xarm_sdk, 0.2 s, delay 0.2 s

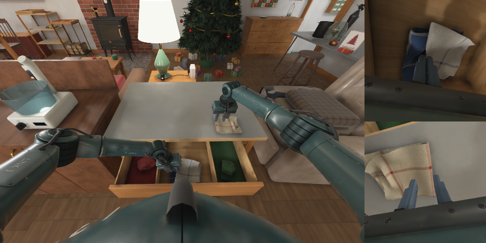R 637 -206 810, 15 1 -99, -3 100 1, 32. L 424 30 660, 6 -33 -94, 0 -94 33, 3. Base. Head 0 45. Camera 111 0 1319, 71 0 -71, 0 -100 0
right.set_servo_cartesian([637.0, -205.7, 810.0, 179.6, 8.4, -178.5])
right.set_gripper_position(250)
left.set_servo_cartesian([423.8, 29.5, 659.9, 160.7, -3.1, 1.0])
left.set_gripper_position(23)
base.move(0.0, 0.0, 0.0)
head.move(0.0, 45.1)

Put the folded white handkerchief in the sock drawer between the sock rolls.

right.set_servo_cartesian([637.0, -205.6, 810.0, 179.6, 8.4, -178.5])
left.set_servo_cartesian([423.8, 32.9, 656.1, 160.6, -3.1, 1.1])
left.set_gripper_position(4)
base.move(-0.1, 0.0, 0.0)
